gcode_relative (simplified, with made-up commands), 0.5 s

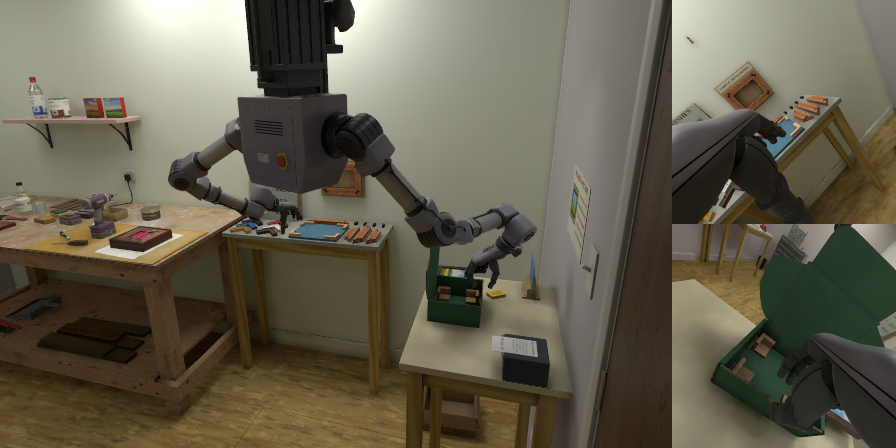R 429 -404 112, 0 0 -100, -42 91 0, 33, tips 15 22 124, 23 71 125, 5 70 125, -11 40 66, -27 38 60. L 319 430 173, 26 4 -97, -95 -17 -26, 96, tips 15 12 123, 26 -105 124, 5 -106 125, -16 -106 122, -40 -102 103. Base. Camera -886 -1048 811, 67 67 -32, 70 -72 -4

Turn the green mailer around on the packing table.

T1 G91 G1 X-1.7 Y-0.3 Z-42.7 A0.0 B0.0 C0.0 S33.7
